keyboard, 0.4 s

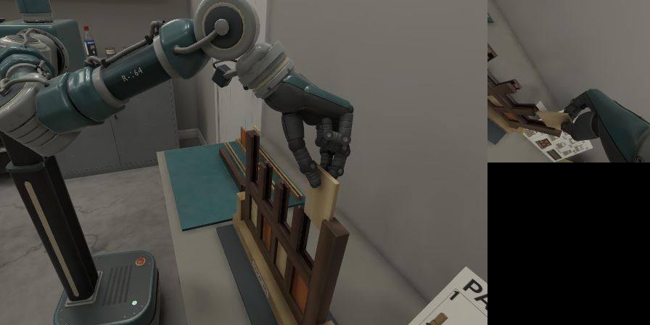R 108 213 330, 17 86 -48, 92 3 39, 1, tips 16 39 125, 24 56 125, 7 54 125, -10 43 56, -22 42 51. Base. Camera 571, 1 51 86, 100 -1 0

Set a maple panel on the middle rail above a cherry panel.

> f5 x1
